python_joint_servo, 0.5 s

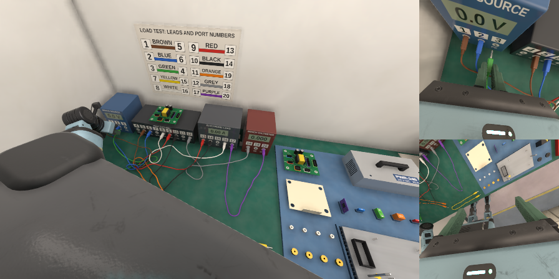R joints 130 43 -75 104 -61 115 -110, 377 -210 494, 0 0 -100, 0 -100 0, 110. L joints 26 30 46 79 26 -81 -29, 403 701 65, 49 18 -85, 31 -95 -2, 11. Torso joints 493. Base. Head 28 47. Camera 117 37 616, 60 31 -73, 46 -89 0
right.servo_j([2.262, 0.745, -1.315, 1.808, -1.072, 2.011, -1.923])
right.gripper.move(0.110)
left.servo_j([0.452, 0.524, 0.799, 1.380, 0.455, -1.419, -0.511])
left.gripper.move(0.011)
torso.move(0.493)
base.move(0.000, 0.000, 0.000)
head.move(0.480, 0.822)

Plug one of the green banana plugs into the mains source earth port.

left.servo_j([0.472, 0.539, 0.779, 1.297, 0.484, -1.370, -0.575])
left.gripper.move(0.006)
